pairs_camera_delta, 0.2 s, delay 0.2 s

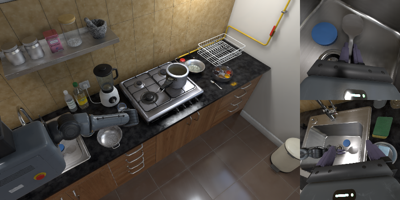R -585 215 1402, -62 16 77, 65 -45 62, 94. L -727 460 1574, 45 6 89, 77 47 -42, 13. Base. Camera 2197, -1 -65 -76

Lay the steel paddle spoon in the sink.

R: position x=+0 y=+0 z=+0 | L: position x=-1 y=+2 z=+0 rotation rx=-0.5 ry=+0.0 rz=+0.1 grip=+35
